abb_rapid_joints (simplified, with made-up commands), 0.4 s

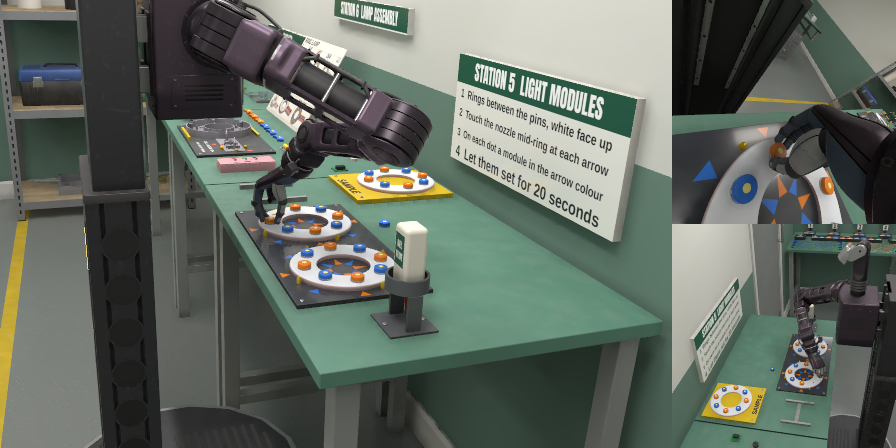R joints 63 32 -111 130 68 -47 -32, 190 13 812, 0 0 -100, -64 77 0, 17, tips 12 24 104, 20 53 105, 5 54 105, -9 36 47, -18 35 42. Torso joints 674. Base. Camera -170 -1339 1303, 33 88 -34, 94 -34 4
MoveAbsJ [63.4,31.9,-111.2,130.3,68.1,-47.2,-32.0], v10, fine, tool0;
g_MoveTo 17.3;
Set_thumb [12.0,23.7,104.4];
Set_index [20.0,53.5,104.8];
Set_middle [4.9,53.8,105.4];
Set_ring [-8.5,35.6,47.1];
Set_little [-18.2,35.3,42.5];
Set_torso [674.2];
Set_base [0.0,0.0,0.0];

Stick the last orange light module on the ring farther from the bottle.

MoveAbsJ [63.3,32.2,-111.4,130.5,68.0,-47.2,-32.0], v10, fine, tool0;
g_MoveTo 2.3;
Set_thumb [12.6,36.5,101.1];
Set_index [19.0,47.8,103.2];
Set_middle [4.8,47.0,103.0];
Set_ring [-8.9,35.1,47.0];
Set_little [-17.9,35.3,42.4];
Set_base [-0.1,0.0,0.0];
